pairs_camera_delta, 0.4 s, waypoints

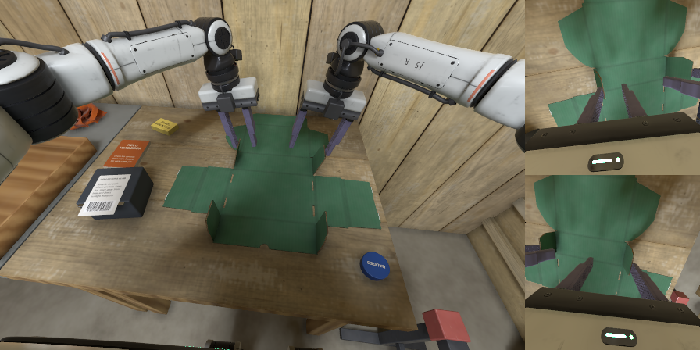R 131 -78 581, -17 62 77, 98 20 5, 91. L -51 -93 597, 18 65 74, 98 -3 -21, 44. Base. Camera 484, 0 -65 -76

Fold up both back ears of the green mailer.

R: position x=-24 y=+21 z=+29 rotation rx=+1.2 ry=-10.2 rz=+9.0 grip=-38 | L: position x=+24 y=+24 z=+24 rotation rx=-2.0 ry=+9.9 rz=-8.6 grip=-19 | base forward=+0 left=+0 turn_left=+0.1
